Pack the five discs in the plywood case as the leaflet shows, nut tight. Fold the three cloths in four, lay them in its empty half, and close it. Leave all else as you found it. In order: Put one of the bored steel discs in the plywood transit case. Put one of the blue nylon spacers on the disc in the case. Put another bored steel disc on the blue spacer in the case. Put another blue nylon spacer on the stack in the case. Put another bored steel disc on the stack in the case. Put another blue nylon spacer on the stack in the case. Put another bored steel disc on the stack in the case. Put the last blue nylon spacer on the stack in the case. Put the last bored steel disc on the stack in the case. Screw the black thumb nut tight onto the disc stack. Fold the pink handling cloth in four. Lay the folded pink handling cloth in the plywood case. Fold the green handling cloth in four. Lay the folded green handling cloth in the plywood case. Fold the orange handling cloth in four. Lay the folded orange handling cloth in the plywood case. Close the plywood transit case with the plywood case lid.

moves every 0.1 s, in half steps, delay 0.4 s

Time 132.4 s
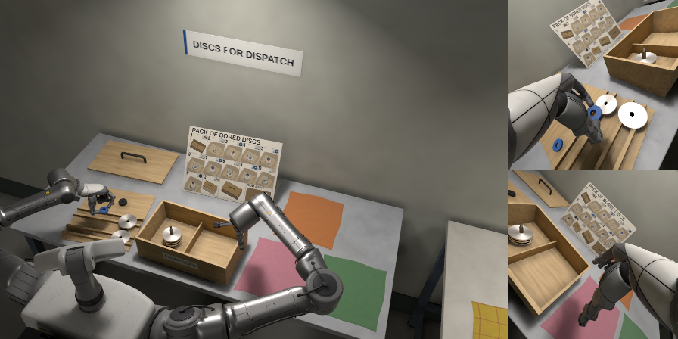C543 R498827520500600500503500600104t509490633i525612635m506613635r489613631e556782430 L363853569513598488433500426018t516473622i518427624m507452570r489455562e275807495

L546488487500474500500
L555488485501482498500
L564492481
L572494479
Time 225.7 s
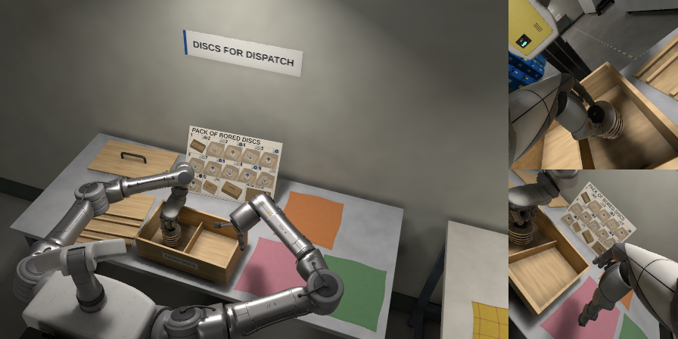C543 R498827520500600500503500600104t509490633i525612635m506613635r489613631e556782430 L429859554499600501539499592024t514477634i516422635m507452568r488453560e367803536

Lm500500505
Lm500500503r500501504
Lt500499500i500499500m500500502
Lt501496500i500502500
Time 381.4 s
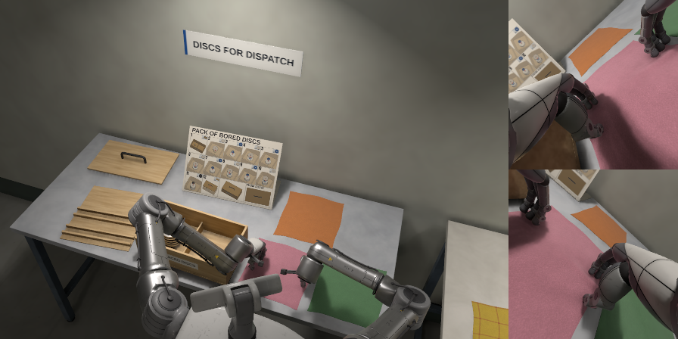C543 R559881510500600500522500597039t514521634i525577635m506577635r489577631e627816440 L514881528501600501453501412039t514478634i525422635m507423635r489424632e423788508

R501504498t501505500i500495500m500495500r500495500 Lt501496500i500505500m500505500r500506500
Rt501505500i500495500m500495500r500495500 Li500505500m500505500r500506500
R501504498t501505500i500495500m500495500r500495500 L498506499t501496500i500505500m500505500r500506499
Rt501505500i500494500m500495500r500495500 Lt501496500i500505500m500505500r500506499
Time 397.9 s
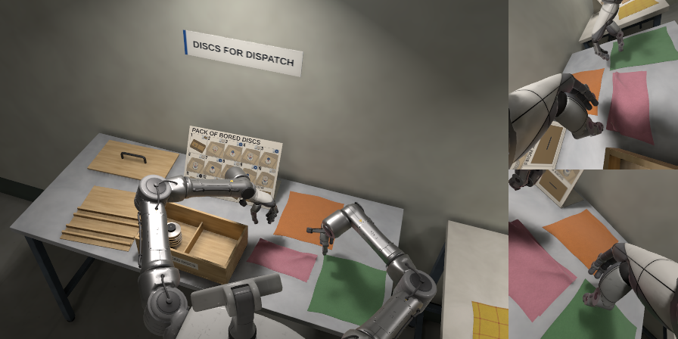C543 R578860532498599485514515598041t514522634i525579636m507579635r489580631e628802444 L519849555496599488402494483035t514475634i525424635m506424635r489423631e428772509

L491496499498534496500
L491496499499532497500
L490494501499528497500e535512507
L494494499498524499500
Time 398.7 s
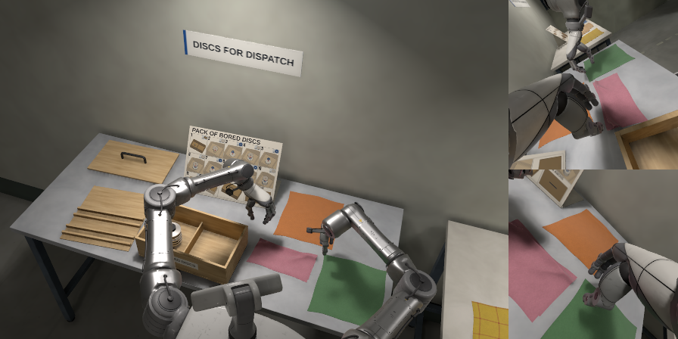C543 R578860532498599485514515598041t514522634i525579636m507579635r489580631e628802444 L515848556497599488404501530035t514475634i525424635m506424635r489423631e434781511

hold
hold
hold
hold
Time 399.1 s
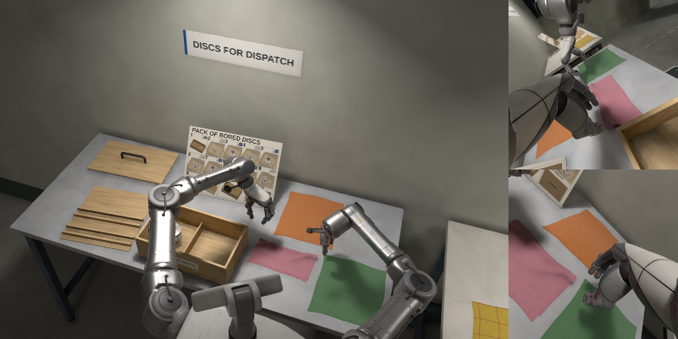C543 R578860532498599485514515598041t514522634i525579636m507579635r489580631e628802444 L515847556497599488407501536035t514475634i525424635m506424635r489423631e436782511

R493498496500500504500
R482498495499502509500e496502502
R470498492497506517500e496502502
R457496487498508524500e495504504
R444494484495510532500e501502498
R432490482495514541500e501502498
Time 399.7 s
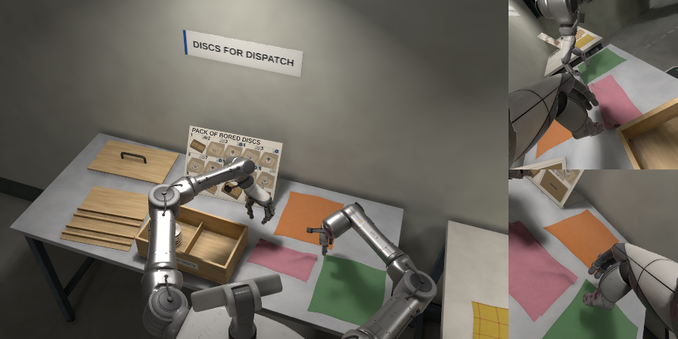C543 R576860531495599484514516598041t514522634i525579636m507579635r489580631e628802444 L515847556496599488407501536035t514475634i525424635m506424635r489423631e436782511

R424482480490520550500e497508501
R416474477486524557500e497510501
R413464478482528563500e502506497
R412452480476534569500e501506498
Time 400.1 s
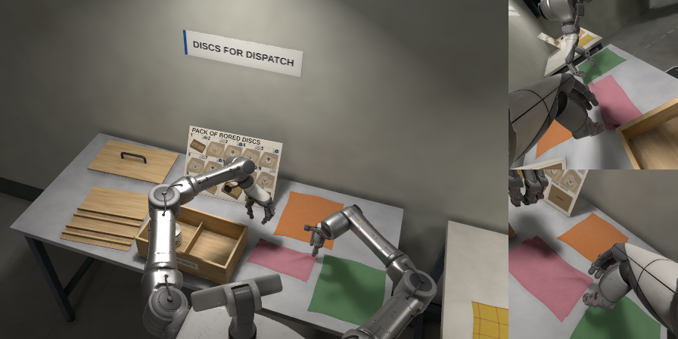C543 R564859528472594482517523596041t514522634i525579636m506579635r489580631e629802444 L515847556496599488407501536035t514475634i525424635m506424635r489423631e436782511

R416442486469540574500e498510499
R423432493462546578500e499512497
R436424503453550582500e499512497
R454424515445554584500e504510493
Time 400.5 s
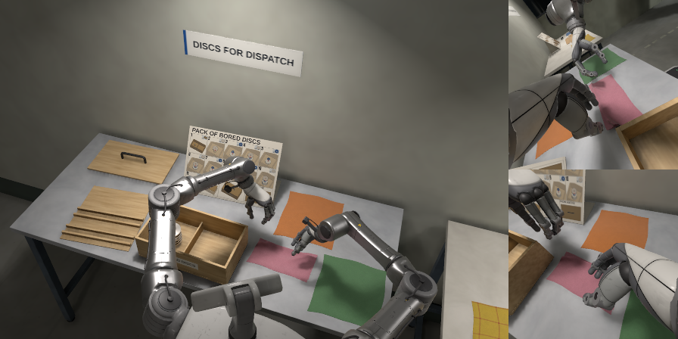C543 R544850524431570481521544587041t514522634i525579636m506579635r489580631e629802443 L515847556496599488407501536035t514475634i525424635m506424635r489423631e436782511

R474426529440560585500e504510493
R496434544431564585500e501516494
R519448555423566585500e501516494
R539468564419568585500e501516494
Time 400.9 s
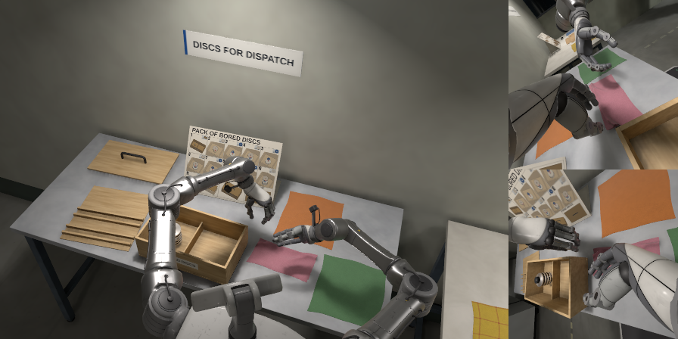C543 R529833525401517498512580559041t514522634i525579636m506579635r489580631e630802442 L515847556496599488407501536035t514475634i525424635m506424635r489423631e436782511

R557490570416570583500e503508495
R568506567415570580500e502506497
R572520560417570577500e502504497
R571528550420568572500
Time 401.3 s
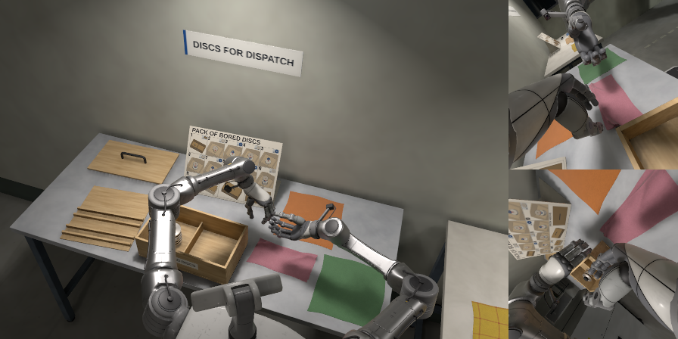C543 R533821539417472548473596510041t514522634i525579636m506579635r489580631e631803441 L515847556496599488407501536035t514475634i525424635m506424635r489423631e436782511

R567532536423564566500
R556534523427558562500
R544536507429554556500e500484504
R532540493431548548500e500482504
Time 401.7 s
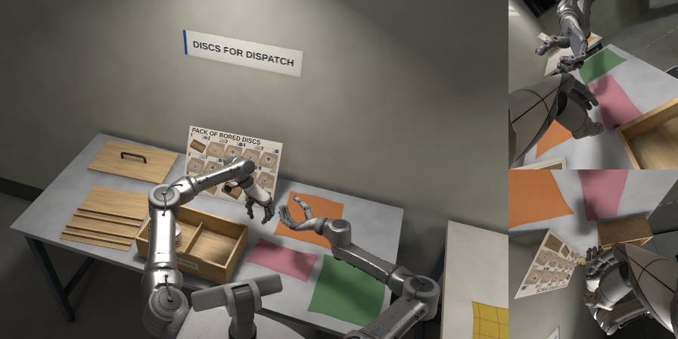C543 R549825555468485593424563484041t514522634i525579636m506579635r489580631e632803440 L515847556496599488407501536035t514475634i525424635m506424635r489423631e436782511

R517546475432542542500e499478506
R504544461434540538500e494480510
R495542449434534534500e494478510
R486542439437528529500e493478512
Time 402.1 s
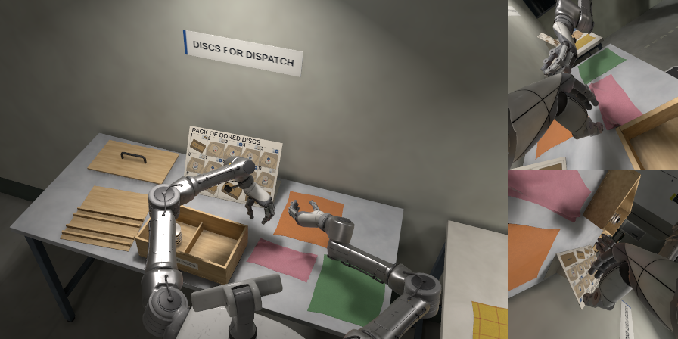C543 R561835557503531595402521496041t514522634i525579636m506579635r489580631e632800440 L515847556496599488407501536035t514475634i525424635m506424635r489423631e436782511

R481540433440524523500e493478512
R480532431442520520500e493478512
R476524429447516516500e494480510
R476518433454514513500e496482507
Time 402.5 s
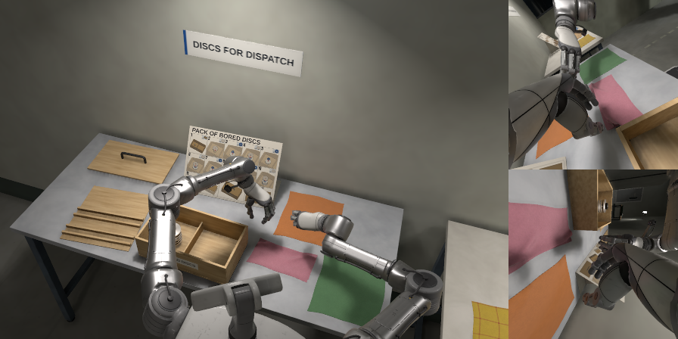C543 R561847547511573568401499517041t514522634i525579636m506579635r489580631e633796440 L515847556496599488407501536035t514475634i525424635m506424635r489423631e436782511

R478514439459510511500
R482508446467508509500
R486504455474506506500
R489502466479504504500
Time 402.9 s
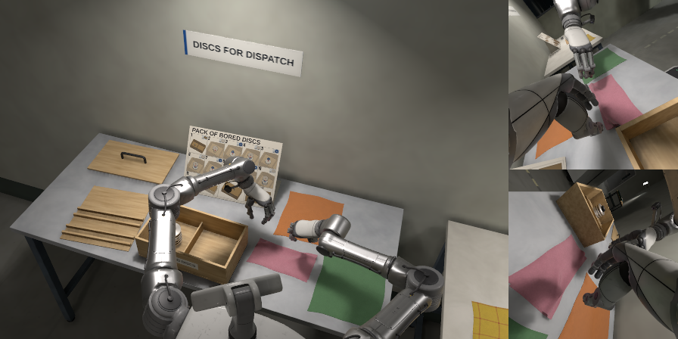C543 R556854531508594534405497531041t514522634i525579636m506579635r489580631e632792441 L515847556496599488407501536035t514475634i525424635m506424635r489423631e436782511

R492500477487502502500
R497498489495500501500
hold
hold
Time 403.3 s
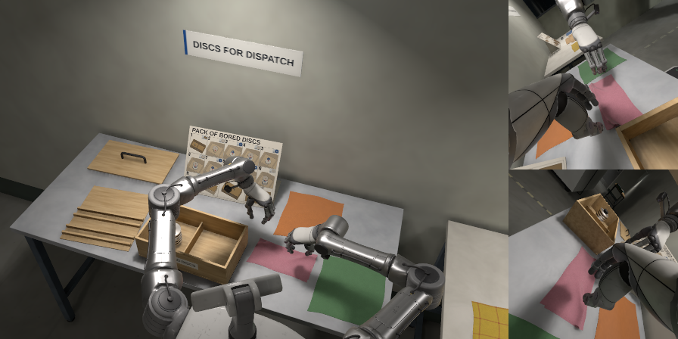C543 R553856520504599514407499536041t514522634i525579636m506579635r489580631e632790441 L515847556496599488407501536035t514475634i525424635m506424635r489423631e436782511

R498500499t500501500i500499500 L502498497i500499501
R493502500t500504500i499498500m500499500r500499500 L508502493t500501500m500499501r500499500
R487506502t501508499i499496499m500498499 L520508489i500499500m500499500
R479512504t500501500i500499500m500499500r500499500 L535516483
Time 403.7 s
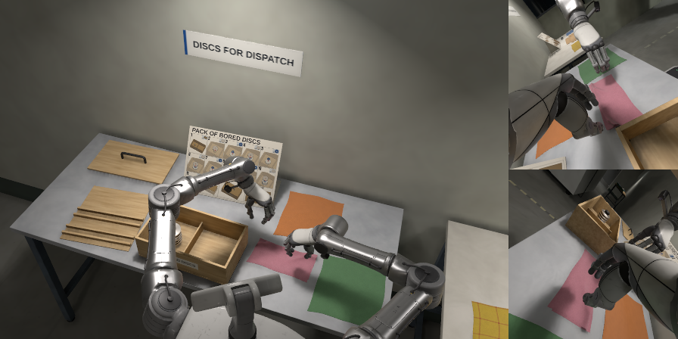C543 R553856519504599511407499536041t514522634i525579636m506579635r489580631e632790442 L515847556496599488407501536035t514475634i525424635m506424635r489423631e436782511

R473518507500502500500t500498500 L549520479
R467520509 L554524478500502500500
R466520508 L558526476
R467522509 L558526476e555514501
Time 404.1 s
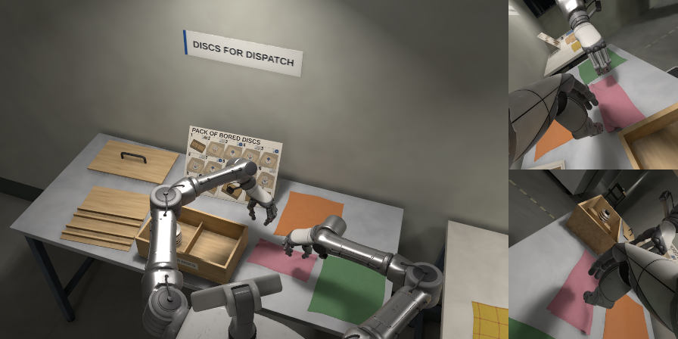C543 R550857520504599511407499536033t515528634i524576635m506578635r489579631e631792443 L519849554496599488407501536037t514476634i525423635m506423635r489422631e438783511

R470524508501502498500 L556528475502502501500e554514499
R475526507 L551532476
R478528506 L542538478
R483536506502500501500 L532548481
